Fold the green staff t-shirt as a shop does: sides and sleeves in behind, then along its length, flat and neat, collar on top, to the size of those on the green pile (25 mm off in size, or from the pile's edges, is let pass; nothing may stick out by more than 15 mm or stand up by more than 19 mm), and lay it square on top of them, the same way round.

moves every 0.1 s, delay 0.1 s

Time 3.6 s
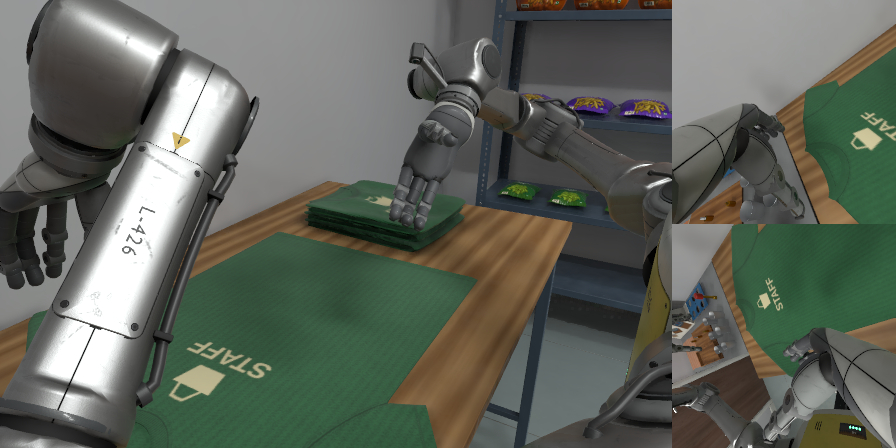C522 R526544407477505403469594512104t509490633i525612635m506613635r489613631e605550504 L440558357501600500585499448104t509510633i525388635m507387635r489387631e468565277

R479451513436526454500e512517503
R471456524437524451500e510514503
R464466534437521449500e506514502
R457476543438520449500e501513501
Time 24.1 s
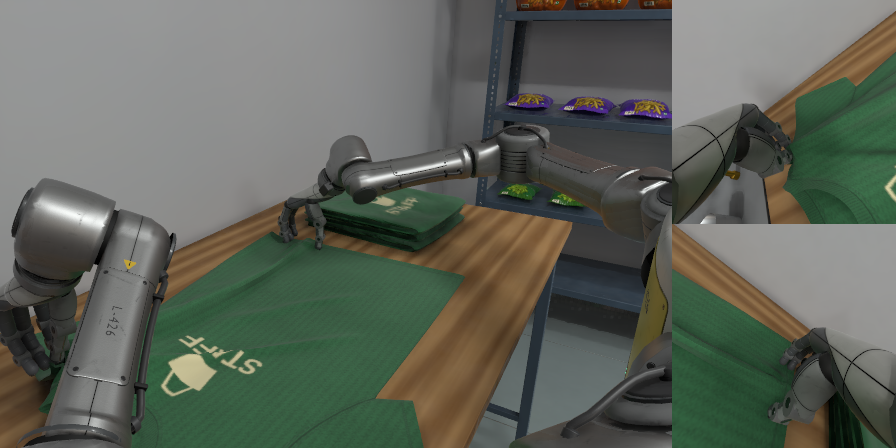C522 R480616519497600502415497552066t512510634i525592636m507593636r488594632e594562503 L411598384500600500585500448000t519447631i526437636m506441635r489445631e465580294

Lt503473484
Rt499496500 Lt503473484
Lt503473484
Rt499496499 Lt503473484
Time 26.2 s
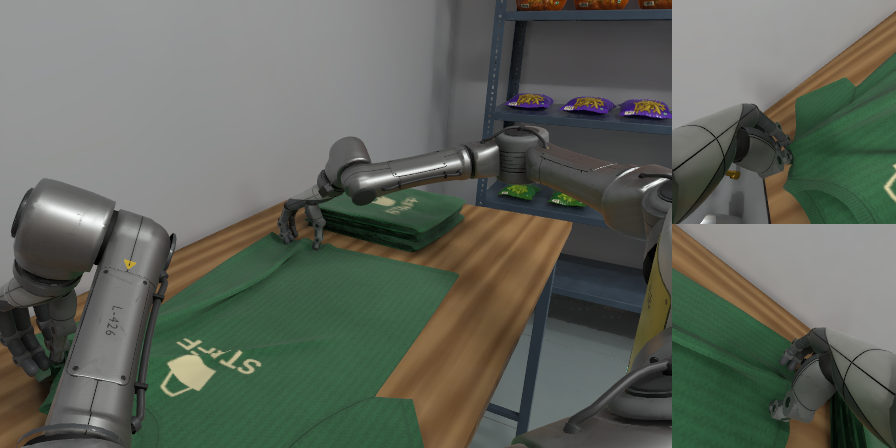C522 R480616519497600502415497552058t513515633i525589635m507589635r488590631e593562503 L412598384500600500585500448000t519447631i526437636m506441635r489445631e465580294

Rt500498500i500498500m500498500r500498500 Lt503473484
Rt500506500i500497500m500499500r500495500 Lt503473484
Rt501514500i500494500m500498500r500494500 Lt503473484
Rt501520499i500492500m500496500 Lt503473484
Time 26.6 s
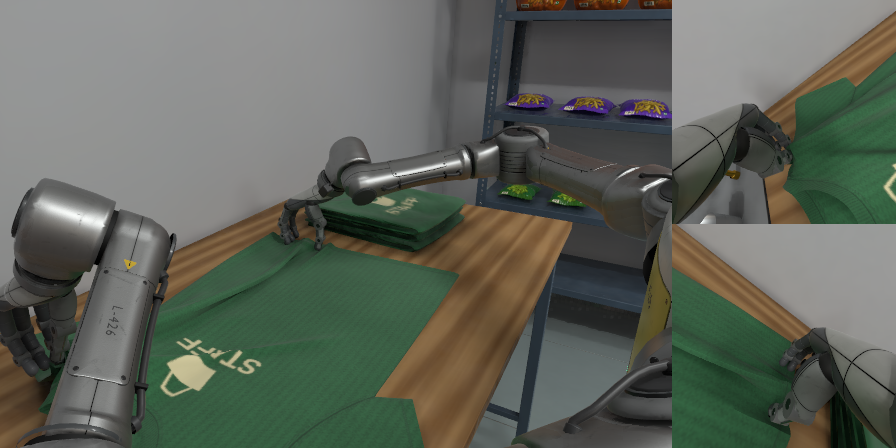C522 R480616519498600502415497552059t512513633i525587635m507588635r488586632e593562503 L412598384500600500585500448000t519447631i526437636m506441635r489445631e465580294

Rt501519498i500492500m500495500r500497500 Lt503473484
Rt501514498i500493499m500494500r500496500 Lt503473484
Rt500505499m500495499r500494500 Lt503473484
Rt499500501m500496500r500493500 Lt503473484
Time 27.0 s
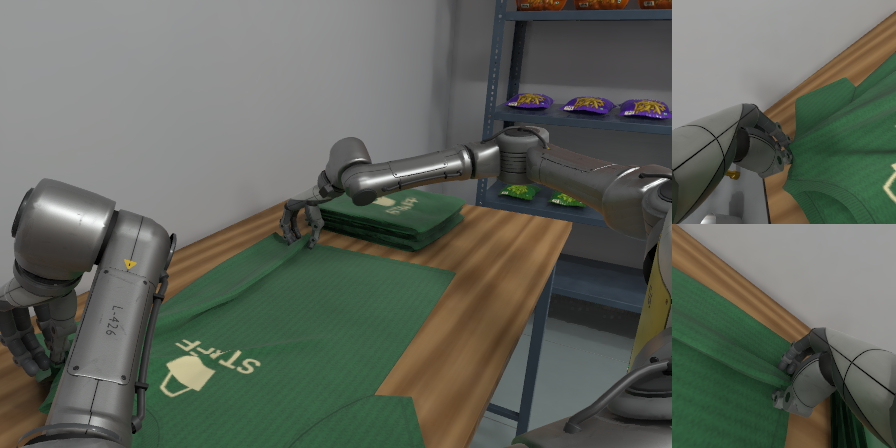C522 R480616519497600502415497552032t516532632i525578635m507582635r488581632e593562503 L412598384500600500585500448000t519447631i526437636m506441635r489445631e465580294

Rt499496501 Lt503473484
Ri500500501r500497500 Lt503473484
Rt499495501i500501501r501500500 Lt503473484
Rt498491502i500504501m500502501r500504500 Lt503473484
Rt498488502i500506501m500503501r500507500 Lt503473484
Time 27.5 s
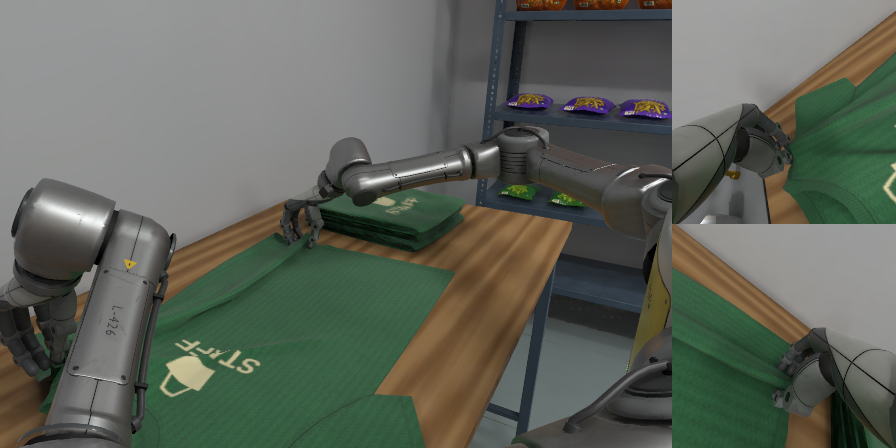C522 R480616519497600502415496552031t516531632i525577635m507579635r489576632e593562503 L412598384500600500585500448000t519447631i526437636m506441635r489445631e465580294

Rt498488501i500506500m500503500r500507500 Lt503473484
Rt498488501i500504500m500503500 Lt503473484
Rt498489501 Lt503473484
Rt498490501m500501500 Lt503473484
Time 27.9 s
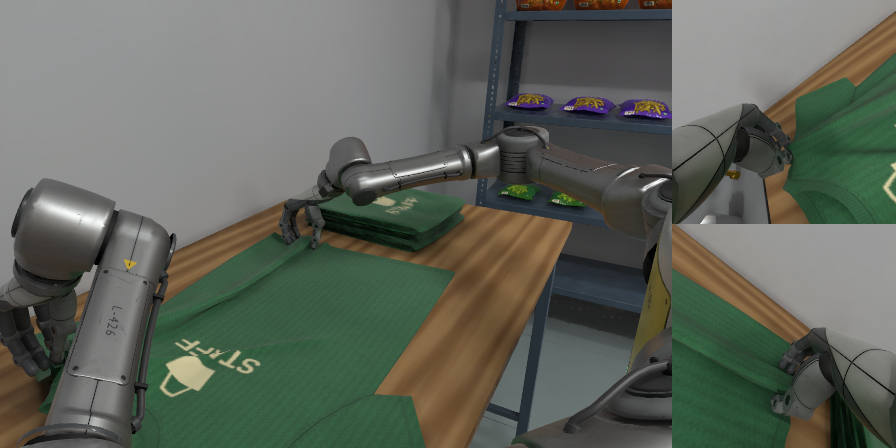C522 R480616519497600502415496552044t514523633i525583635m507583635r489583632e593562503 L412598384500600500585500448000t519447631i526437636m506441635r489445631e465580294

Rt499494501i500499500m500499500r500499500 Lt503473484
Rt500501500m500499500r500497500 Lt503473484
Rt501508499i500496499m500498499r500495500 Lt503473484
Rt501515498i500493499m500496499 Lt503473484
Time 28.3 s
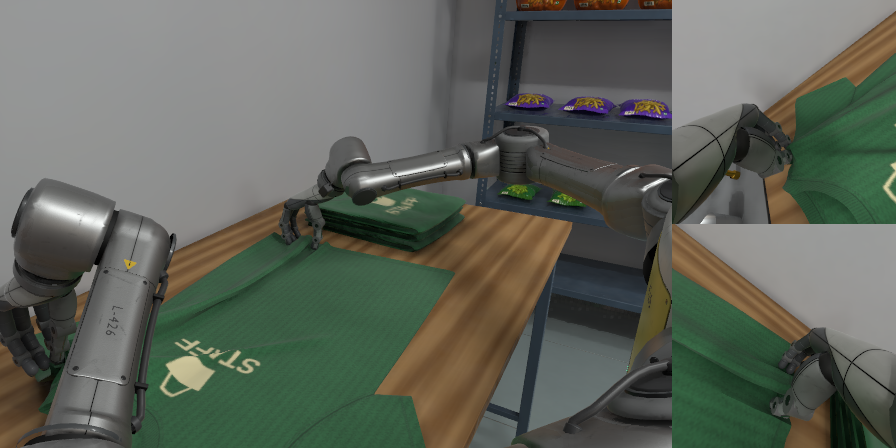C522 R480616519497600502415497552046t514521634i525582635m507583635r489581632e593562503 L412598384500600500585500448000t519447631i526437636m506441635r489445631e465580294

Rt501518497i500491499m500496499 Lt503473484
Rt501514497i499493499m500495499r500497500 Lt503473484
Rt500508498i499494499m500495500r500496500 Lt503473484
Rt499500501i500498500r500495500 Lt503473484
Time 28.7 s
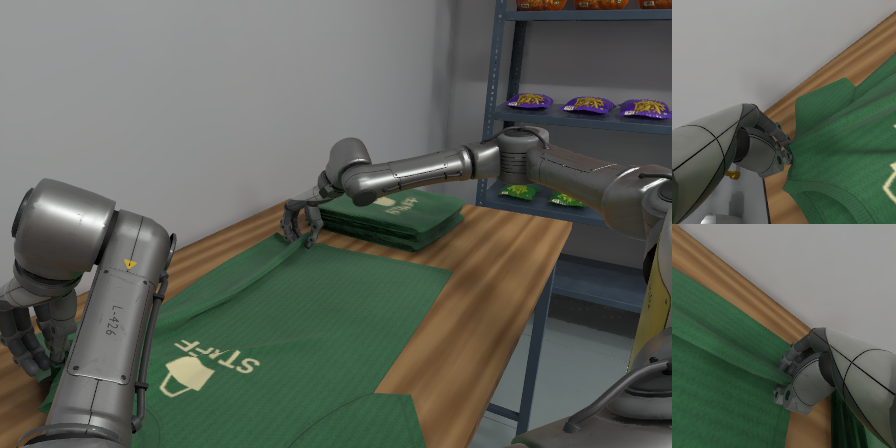C522 R480617519497600502415497552022t517537631i524573634m507577634r489577632e593562503 L412598384500600500585500448000t519447631i526437636m506441635r489445631e465580294

Rt498496502i501500501m500499501r500496500 Lt503473484
Rt498494502m500500501r500497500 Lt503473484
Rt498495502 Lt503473484
Rt498494501i500502500r500501500 Lt503473484
Rt498491502i500503501r500504500 Lt503473484
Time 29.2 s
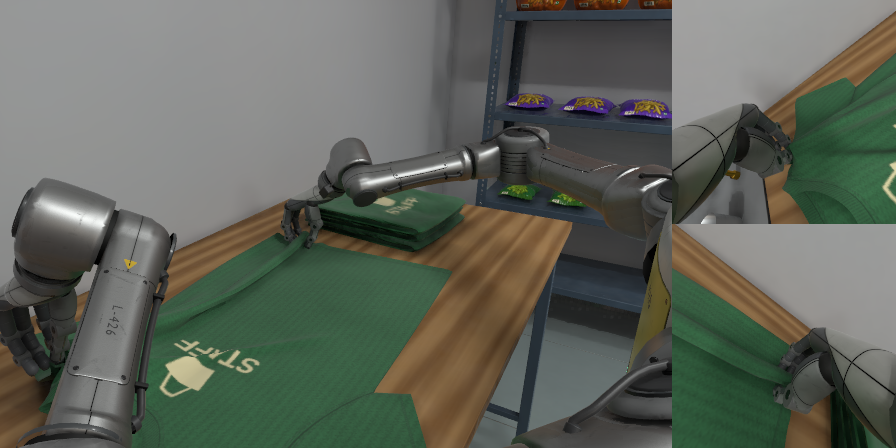C522 R480616519497600502415496552022t516536632i525572635m507575635r489572632e593562503 L412598384500600500585500448000t519447631i526437636m506441635r489445631e465580294

Rt498489502i500504501m500501501r500505500 Lt503473484
Rt498490502 Lt503473484
Rt498490501m500501500 Lt503473484
Rt498490501i500502500m500501500 Lt503473484
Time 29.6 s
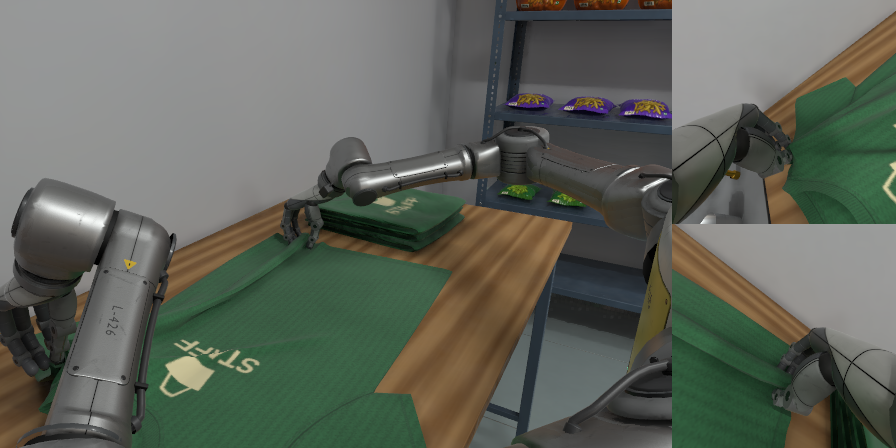C522 R480616519497600502415496552029t515531633i525575636m507576635r489576632e593562503 L412598384500600500585500448000t519447631i526437636m506441635r489445631e465580294

Rt498490501 Lt503473484
Rt499496501i500499500r500498500 Lt503473484
Rt500505499i500495499m500498499r500494500 Lt503473484
Rt501512498i500492498m500496499 Lt503473484
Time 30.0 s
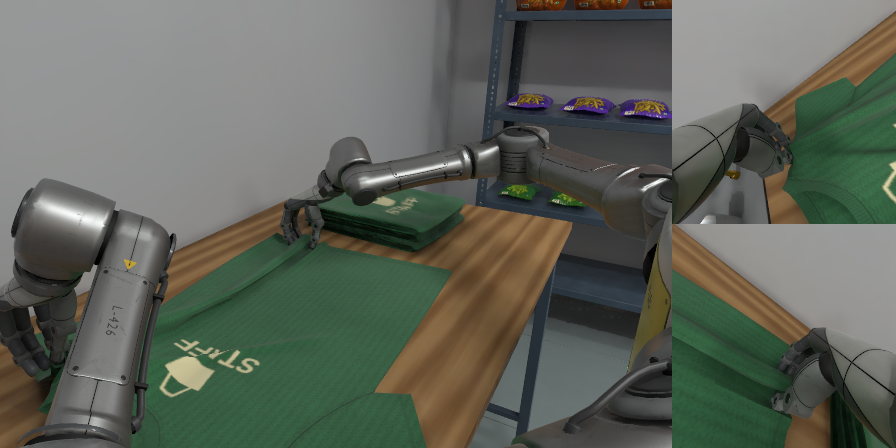C522 R480616519497600502415496552034t515526634i525576636m507577635r489576632e593562503 L412598384500600500585500448000t519447631i526437636m506441635r489445631e465580294

Rt501516497i499491498m500495499 Lt503473484
Rt501513497r500498500 Lt503473484
Rt500509498i499495499m500496499r500497500 Lt503473484
Rt499504499r500497500 Lt503473484
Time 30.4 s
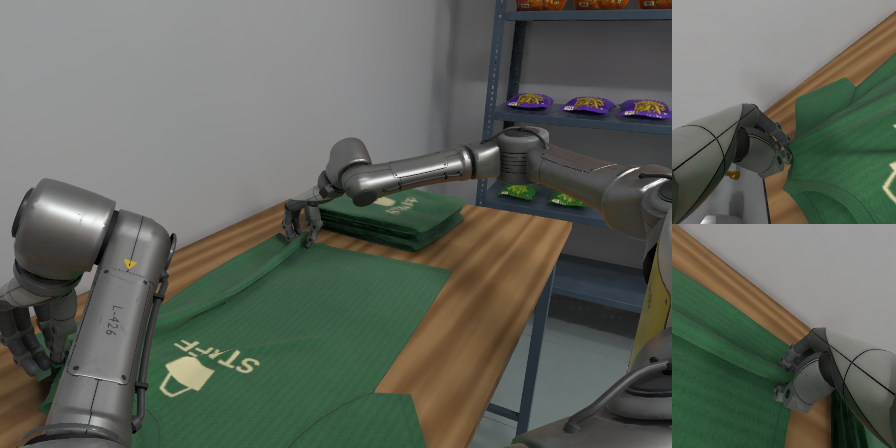C522 R480617519497600502415496552013t517540631i524567634m507572634r489571632e593562503 L412598384500600500585500448000t519447631i526437636m506441635r489445631e465580294

Rt499500500i500498500m500498500r500497500 Lt503473484
Rt498497501m500499501r500497500 Lt503473484
Rt499501500i500497500m500498501 Lt503473484
Rt499503500 Lt503473484
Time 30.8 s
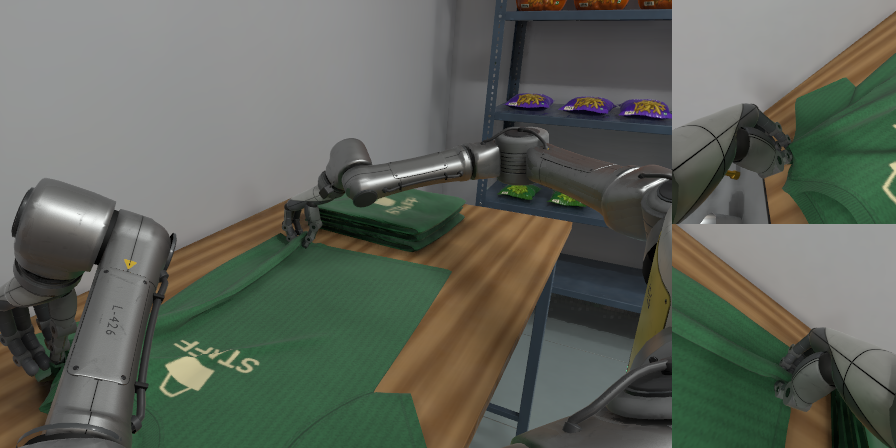C522 R480617519497600502415496552009t517542631i524565633m507569634r489566632e593562503 L412598384500600500585500448000t519447631i526437636m506441635r489445631e465580294

Rt499506499i500496500m500497500r500499500 Lt503473484
Rt500506498i500496499m500497499r500498500 Lt503473484
Rt500506498i500495499m500497500r500497500 Lt503473484
Rt500506498i500494498m500497499 Lt503473484
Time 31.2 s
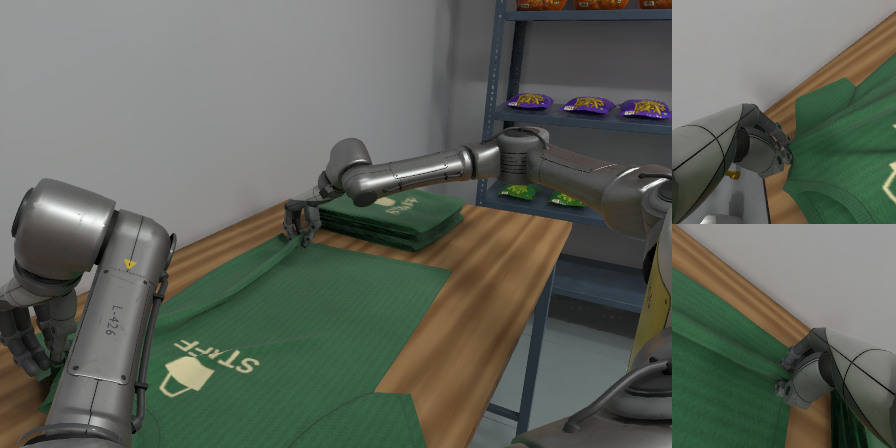C522 R480617519497600502415496552004t518545631i524563634m507566634r489565632e593562503 L412598384500600500585500448000t519447631i526437636m506441635r489445631e465580294

Rt499506499m500497500 Lt503473484
Rt500506499r500499500 Lt503473484
Rt500506498i499495499r500498500 Lt503473484
Rt499504499 Lt503473484
Rt499500500i499497500m500499500r500498500 Lt503473484
Rt499498501i500498500 Lt503473484
Rt499498501i500499500 Lt503473484
Rt499497501m500500501r500499500 Lt503473484
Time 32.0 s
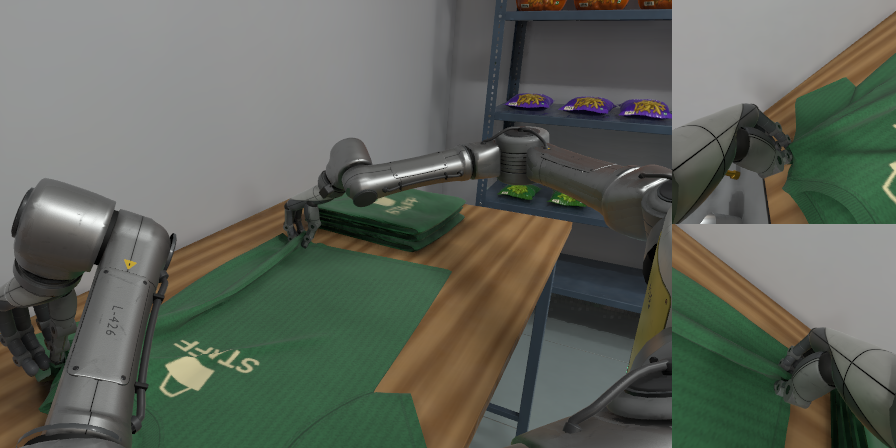C522 R480616519497600502415496552004t517543632i524562635m507564635r489560632e593562503 L412598384500600500585500448000t519447631i526437636m506441635r489445631e465580294

Rt499497501 Lt503473484
Rt499496501i500501500 Lt503473484
Rt499501500i500498500m500499500 Lt503473484
Rt500506498i500495499m500498499 Lt503473484
Rt500511497i499493498m500496499 Lt503473484
Rt501511496i499493497r500499500 Lt503473484
Rt501511496i499493497m499496499 Lt503473484
Rt501511496i499492498r500498500 Lt503473484
Rt501511496 Lt503473484
Rt501511496i499492497 Lt503473484
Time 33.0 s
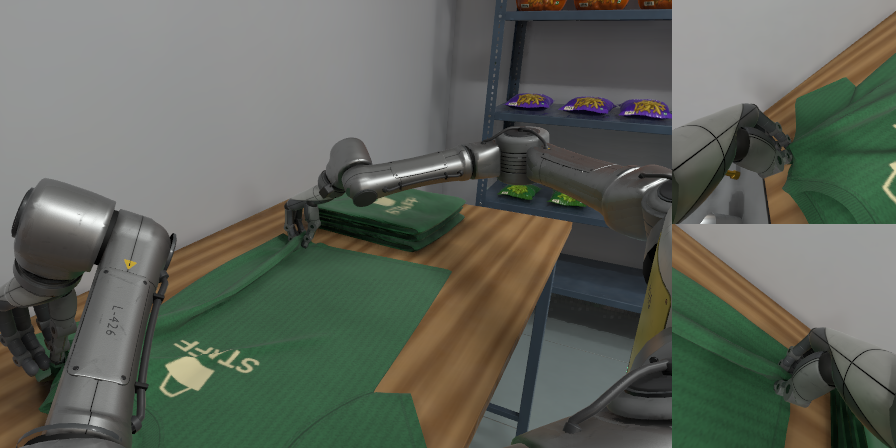C522 R480616519497600502415496552001t518544633i525561635m506562634r489558632e593562503 L412598384500600500585500448000t519447631i526437636m506441635r489445631e465580294

Rt501512496i499492497m500496499 Lt503473484
Rt501512496 Lt503473484
Rt501512496 Lt503473484
R501501500t501512496r500499499 Lt503473484
R502499499t501512495i499491497 Lt503473484
R502495499499500499500t501512495 Lt503473484
R503491499t501512496 Lt503473484
R503486499500500499500t501512496i498491497 Lt503473484
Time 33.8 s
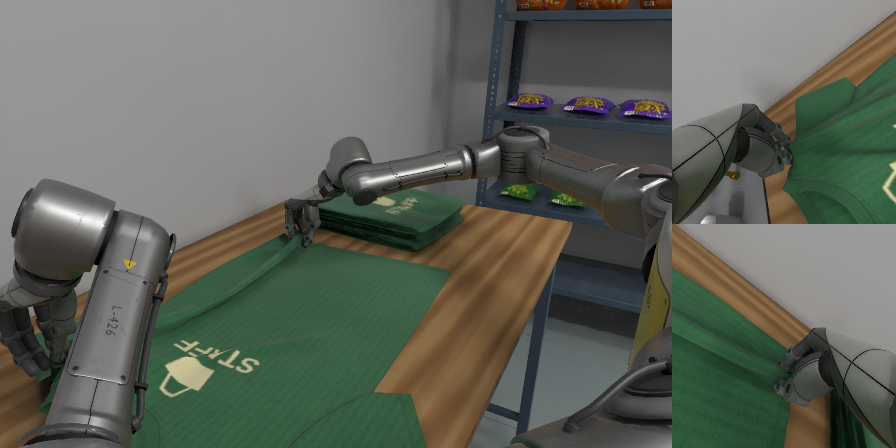C522 R480616519497600501415497552001t518544633i525561635m506561635r489557631e594562503 L412598384500600500585500448000t519447631i526437636m506441635r489445631e465580294

R504484498500500499500t501512496 Lt503473484
R505484498t501513495m500496498r500499500 Lt503473484
R507486498499500499500t501513495i498490496 Lt503473484
R508486498t501513495 Lt503473484
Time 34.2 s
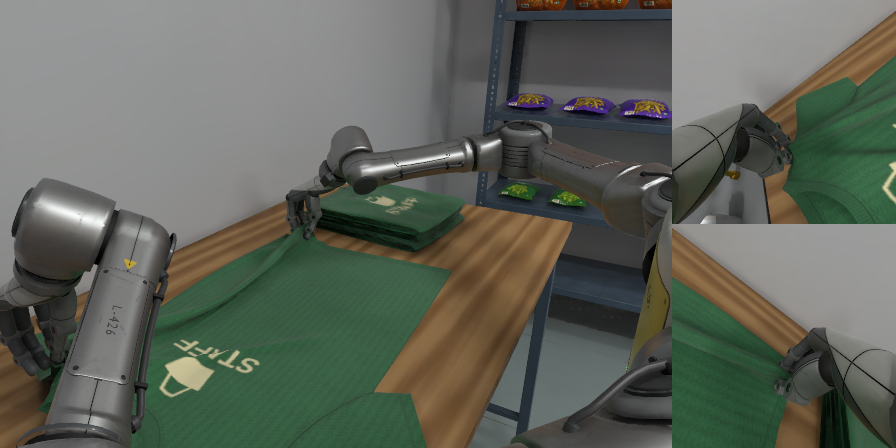C522 R482610519498600501415498552000t518544633i525561635m506561635r489557631e594559503 L412598384500600500585500448000t519447631i526437636m506441635r489445631e465580294

R509486498t501513495 Lt503473484
R511486497500500499500t501513495 Lt503473484
R512487496t501513495 Lt503473484
R512488496t501513495 Lt503473484
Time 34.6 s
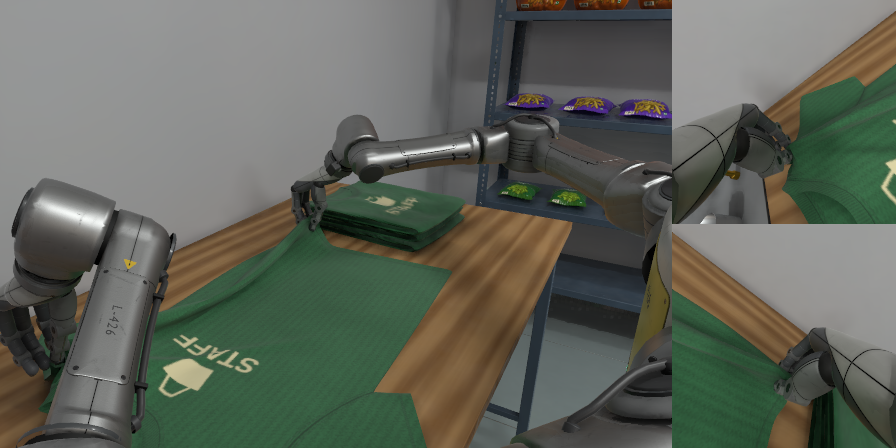C522 R485605518499600500415499552000t518544633i524561635m506561635r489556631e598556504 L412598384500600500585500448000t519447631i526437636m506441635r489445631e465580294

R512490497t501513495 Lt503473484
R510492498t501513495 Lt503473484
R508495498t501513495 Lt503473484
R505496498t501513495 Lt503473484
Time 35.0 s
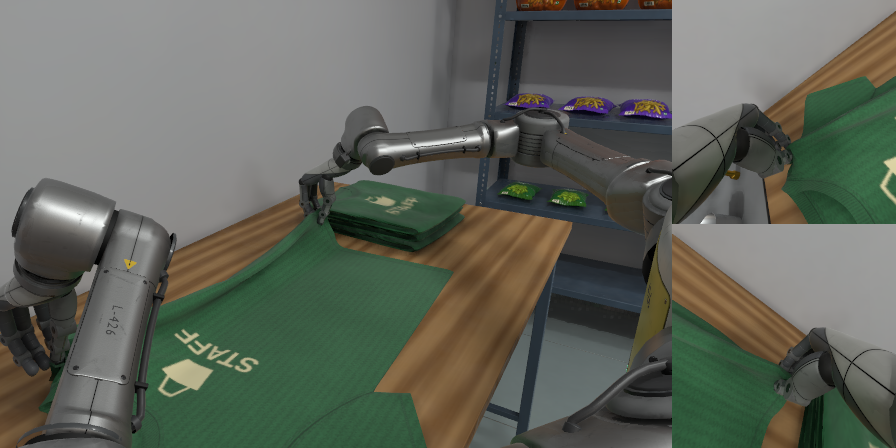C522 R490601517500600500415500552000t518544633i524561635m506561635r489556631e602553504 L412598384500600500585500448000t519447631i526437636m506441635r489445631e465580294

Rt501513495 Lt503473484
R501499499t501513495 Lt503473484
Rt501513495 Lt503473484
Rt501513495 Lt503473484
Rt501513495 Lt503473484
Rt501513495 Lt503473484
Rt501513495 Lt503473484
Rt501513495 Lt503473484
R501498499t501513495 L501498499t503473484
R504496498t501513495 L503496498t503473484
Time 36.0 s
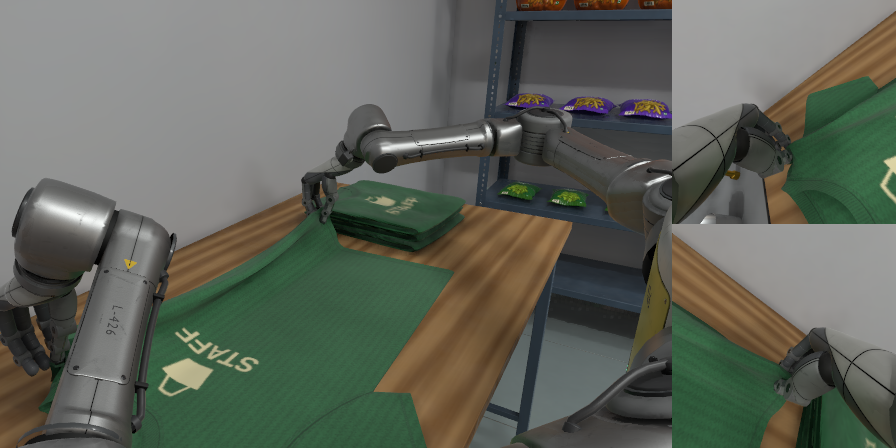C522 R491601517500600500415500552000t518544633i524561635m506561635r489556631e603553504 L412598384500600500585500448000t519447631i526437636m506441635r489445631e465580294

R507493498t501513495 L506492496t503473484
R511489497t501513495 L509488494t503473484
R513485496t501513495 L511485493t503473484
R515482494t501513495e511489500 L513483492t503473484
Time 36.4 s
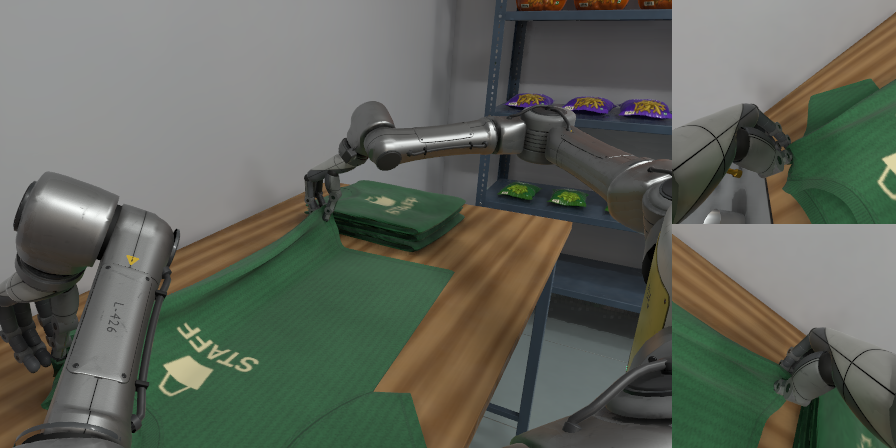C522 R493598516500600500415500552000t518544633i524561635m506561635r489556631e605552505 L413595383500600500585500448000t519447631i526437636m506441635r489445631e465579292

R516481493t501513495e513489500 L514481492t503473484
R517481493t501513495e512488499 L514481491t503473484
R517481493t501513495e511490499 L514481491t503473484
R516481492t501513495 L514480491t503473484
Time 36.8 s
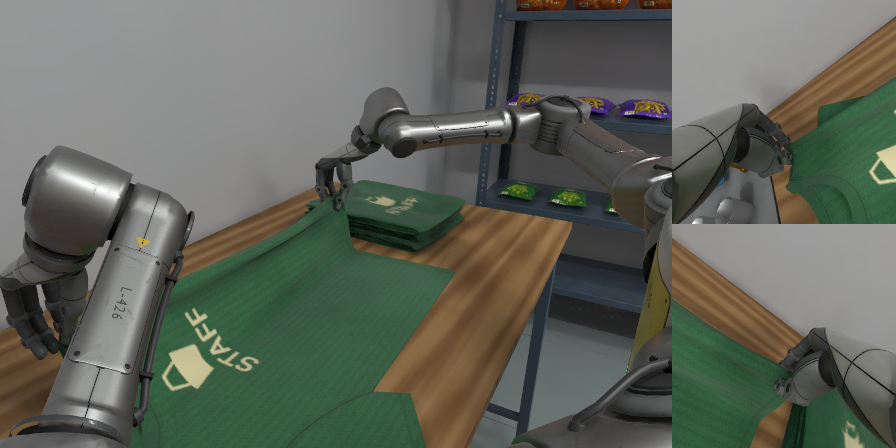C522 R499591513500600501415499552000t518544633i524561635m506561635r489556631e611547505 L419588380500600500585500448000t519447631i527437636m506441635r489445631e465576289

R516480492t501513495 L515480491t503473484
R516481491t501513495 L515481491t503473484
R515481491t501513495 L515480490t503473484
R515480491t501513495 L515480490t503473484
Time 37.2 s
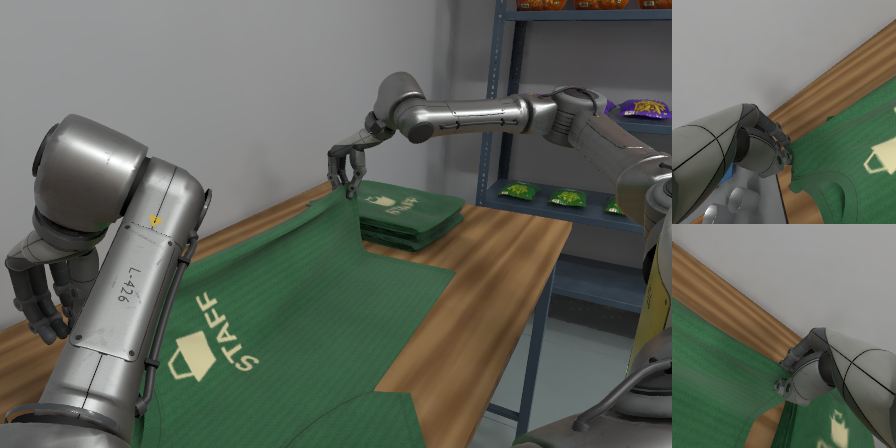C522 R506584510500600501415499552000t518544633i524561635m506561635r489556631e617543504 L425581376500600500585500448000t519447631i527437636m506441635r489445631e465572286

R515480491t501513495 L515480491t503473484
R515481490t501513495 L514480491t503473484
R515481491t501513495 L514481491t503473484
R515480491t501513495 L515480490t503473484
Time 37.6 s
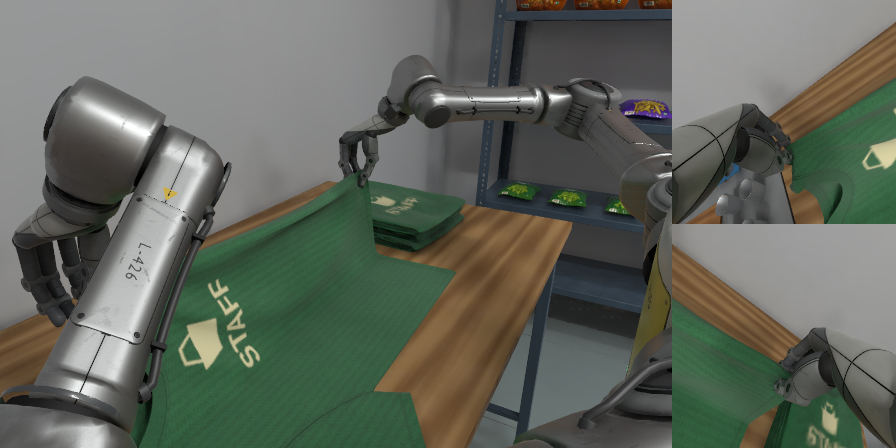C522 R512576507500600501415499552000t518544633i524561635m506561635r489556631e622539503 L430573373500600500585500448000t519447631i527437636m506441635r489445631e466568284

R516480491t501513495 L515480490t503473484e501486494
R515480490t501513495e504494498 L515481491t503473484e503480491
R515480491t501513495e508491497 L515480491t503473484e505477489
R515482491t501513495 L515480490t503473484e504481491
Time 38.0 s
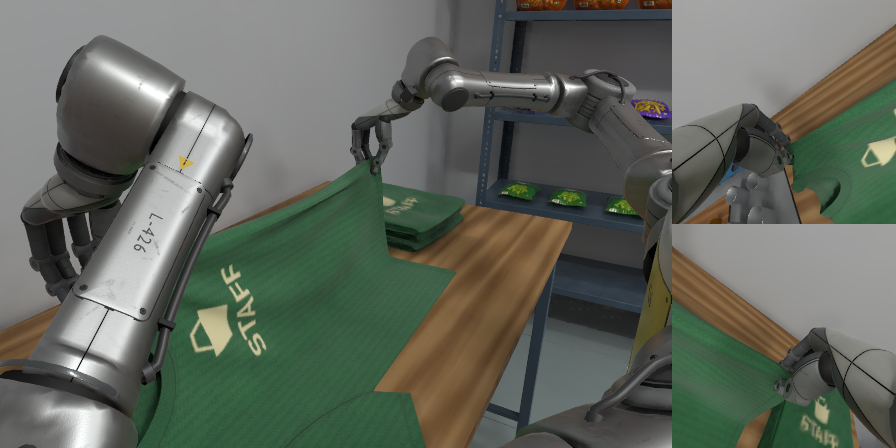C522 R518568503500600501415499552000t518544633i524561635m506561635r489556631e627536502 L436565369500600500585500448000t519447631i527437636m506441635r489445631e467561280

R515480491t501513495 L515480490t503473484e504483492
R515480491t501513495 L515481490t503473484e505482491
R515480491t501513495 L515481491t503473484e506479491
R514482492t501513495 L514482491t503473484e505484493
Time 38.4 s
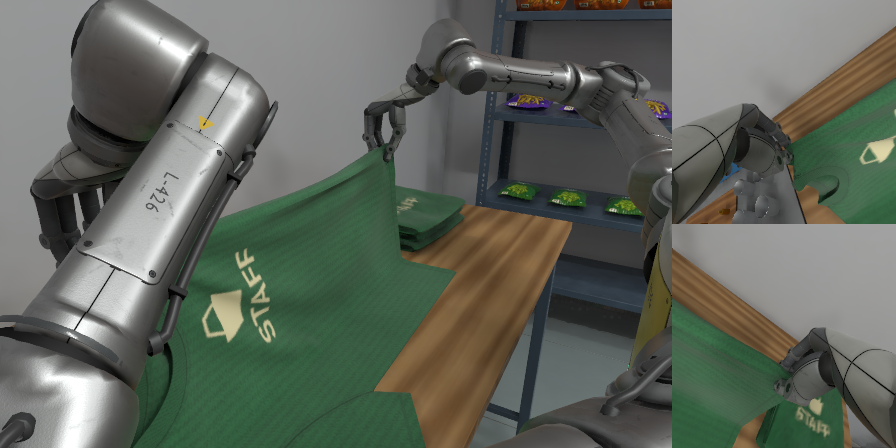C522 R524560499500600500415499552000t518544633i524561635m506561635r489556631e632532501 L443557366500600500585500448000t519447631i527437636m506441635r489445631e469553276

R511485493t501513495 L512485492t503473484e503490497
R508489495t501513495 L508489495t503473484e502493498
R506492497t501513495 L505493497t503473484e501495500
Rt501513495 L503496498t503473484e500498501
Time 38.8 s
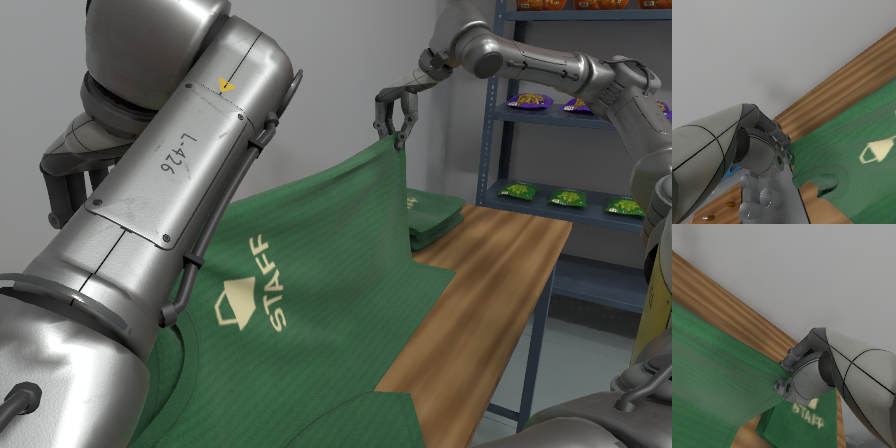C522 R528554497500600500415500552000t518544633i524561635m506561635r489556631e635530499 L447551363500600500585500448000t519447631i527437636m506441635r489445631e471548273

Rt501513495 L502498498t503473484e499501502
Rt501513495 Lt503473484
Rt501513495 Lt503473484
Rt501513495 Lt503473484
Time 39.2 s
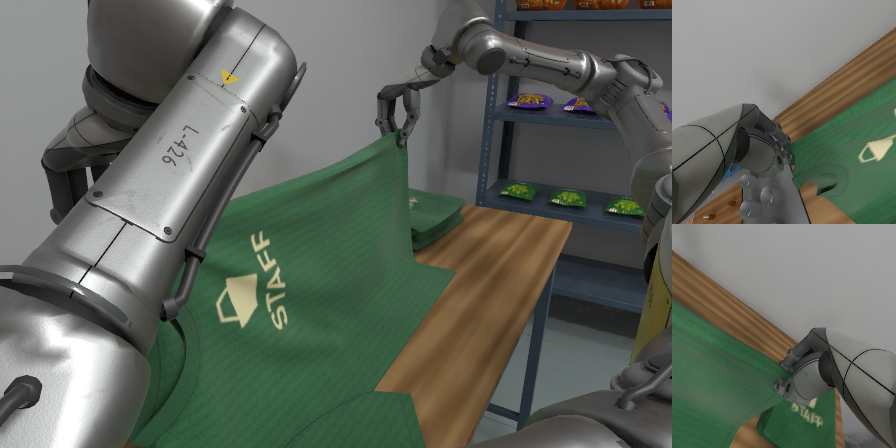C522 R529553496500600500415500552000t518544633i524561635m506561635r489556631e635530499 L448551362500600500585500448000t519447631i527437636m506441635r489445631e471547273

Rt501513495 Lt503473484
Rt501513495 Lt503473484
Rt501513495 Lt503473484
Rt501513495 Lt503473484
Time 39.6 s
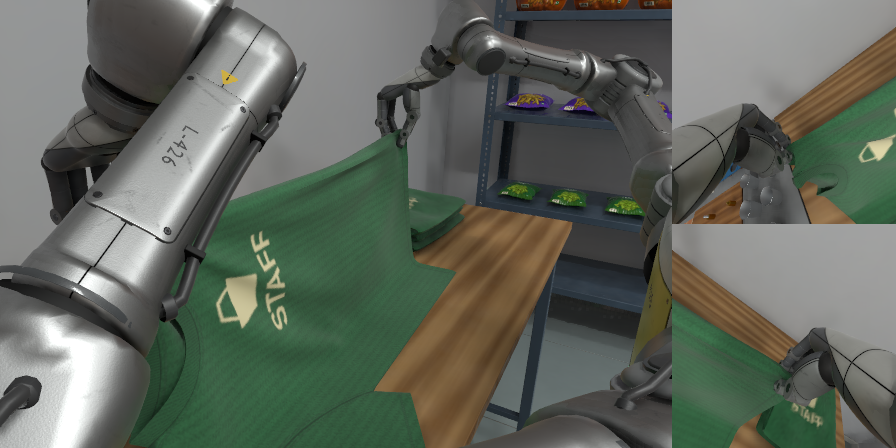C522 R529554496500600500415500552000t518544633i524561635m506561635r489556631e635530499 L448551362500600500585500448000t519447631i527437636m506441635r489445631e471547273

Rt501513495 Lt503473484
Rt501513495 Lt503473484
Rt501513495 Lt503473484
Rt501513495 Lt503473484
Rt501513495 Lt503473484
Rt501513495 Lt503473484
Rt501513495 Lt503473484
Rt501513495 Lt503473484
Rt501513495 Lt503473484
Rt501513495 Lt503473484
Rt501513495 Lt503473484
Rt501513495 Lt503473484
Rt501513495 Lt503473484
Rt501513495 Lt503473484
Rt501513495 Lt503473484
Rt501513495 Lt503473484
Rt501513495 Lt503473484
Rt501513495 Lt503473484
Rt501513495 Lt503473484
Rt501513495 Lt503473484
Rt501513495 Lt503473484
Rt501513495 Lt503473484
Rt501513495 Lt503473484
Rt501513495 Lt503473484
Rt501513495 Lt503473484
Rt501513495 Lt503473484
Rt501513495 Lt503473484
Rt501513495 Lt503473484
Rt501513495 Lt503473484
Rt501513495 Lt503473484
Rt501513495 Lt503473484
Rt501513495 Lt503473484
Rt501513495 Lt503473484
Rt501513495 Lt503473484
Rt501513495 Lt503473484
Rt501513495 Lt503473484
Rt501513495 Lt503473484
Rt501513495 Lt503473484
Rt501513495 Lt503473484
R499500500t501513495 L499500500t503473484
R497502501t501513495 L497502502t503473484
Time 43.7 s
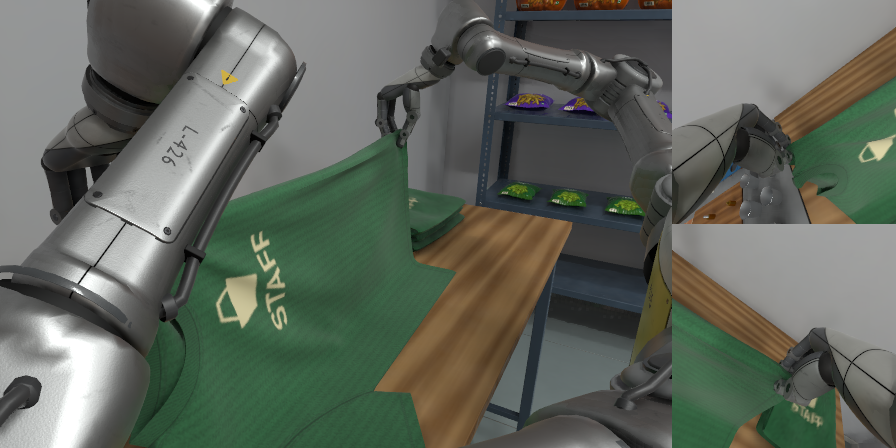C522 R529554496500600500415500552000t518544633i524561635m506561635r489556631e635530499 L448551362500600500585500448000t519447631i527437636m506441635r489445631e471547273

R494505504t501513495 L494505504t503473484
R491507506t501513495 L491507505t503473484
R488508507t501513495 L489509507t503473484
R487510508t501513495 L487510508t503473484
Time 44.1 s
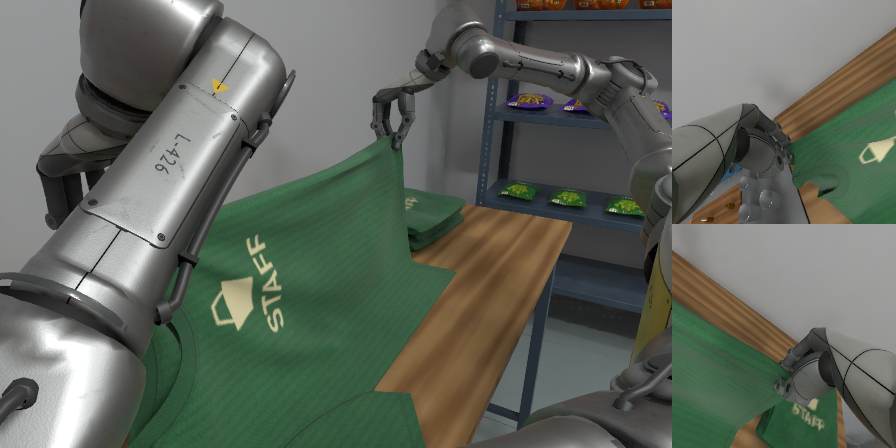C522 R526556498500600500414500552000t518544633i524561635m506561635r489556631e633531500 L445553364500600500585500448000t519447631i527437636m506441635r489445631e470549274

R487512508t501513495 L486512508t503473484
R487511508t501513495 L486512507t503473484
R486511508t501513495 L487512507t503473484
R487511508t501513495 L487511507t503473484
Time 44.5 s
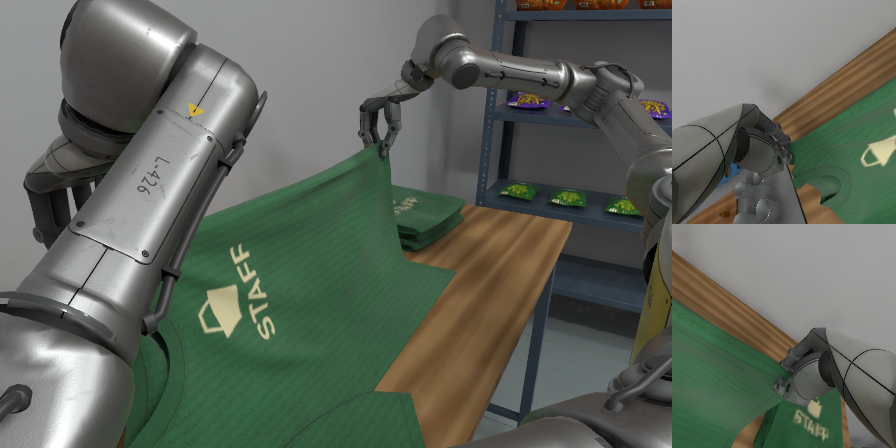C522 R520561501500600500414500552000t518544633i524561635m506561635r489556631e628533501 L439558368500600500585500448000t519447631i527437636m506441635r489445631e469552277

R487512508t501513495 L487512508t503473484
R487512508t501513495 L487512508t503473484
R487513508500500500500t501513495 L486513508t503473484
R488512507t501513495 L487512508t503473484
